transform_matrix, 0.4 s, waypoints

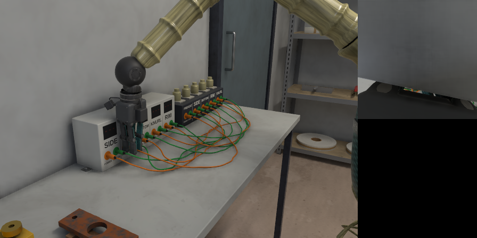R 805 4 55, 4 -1 -100, -29 -96 0, 12. Camera 423 799 433, 26 -91 -32, -96 -28 -1
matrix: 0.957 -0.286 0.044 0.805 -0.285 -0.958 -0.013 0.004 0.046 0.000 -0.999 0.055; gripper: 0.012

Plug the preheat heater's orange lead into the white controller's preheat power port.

matrix: 0.957 -0.286 0.042 0.805 -0.286 -0.958 -0.013 0.004 0.044 0.000 -0.999 0.053; gripper: 0.024
